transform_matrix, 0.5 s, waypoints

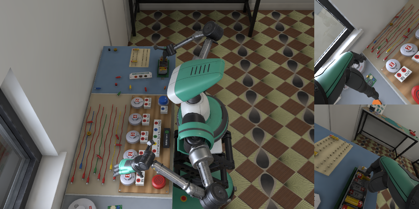R 242 -626 72, 23 -6 -97, -2 -100 6, 2, tips 15 34 124, 16 58 125, 7 45 62, -10 42 56, -22 42 51. L 359 375 245, 0 0 -100, -97 26 0, 96, tips 15 12 123, 21 -106 124, 4 -106 125, -13 -107 122, -28 -104 102. Base. Camera 145 1052 1563, 6 -64 -77, -100 -5 -4
right matrix: 0.973 -0.018 0.232 0.242 -0.004 -0.998 -0.061 -0.626 0.232 0.058 -0.971 0.072; gripper: 0.002; thumb: 0.015 0.034 0.124; index: 0.016 0.058 0.125; middle: 0.007 0.045 0.062; ring: -0.010 0.042 0.056; little: -0.022 0.042 0.051
left matrix: -0.257 -0.967 0.001 0.359 -0.967 0.257 0.002 0.375 -0.002 -0.001 -1.000 0.245; gripper: 0.096; thumb: 0.015 0.012 0.123; index: 0.021 -0.106 0.124; middle: 0.004 -0.106 0.125; ring: -0.013 -0.107 0.122; little: -0.028 -0.104 0.102
base: 0.000 0.000 0.000

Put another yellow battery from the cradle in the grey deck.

right matrix: 0.972 -0.035 0.231 0.244 -0.023 -0.998 -0.055 -0.625 0.232 0.048 -0.971 0.063; gripper: 0.000; thumb: 0.017 0.048 0.120; index: 0.018 0.046 0.120; ring: -0.011 0.042 0.057; little: -0.021 0.041 0.052
left matrix: -0.256 -0.967 0.002 0.359 -0.967 0.256 0.002 0.375 -0.002 -0.001 -1.000 0.245
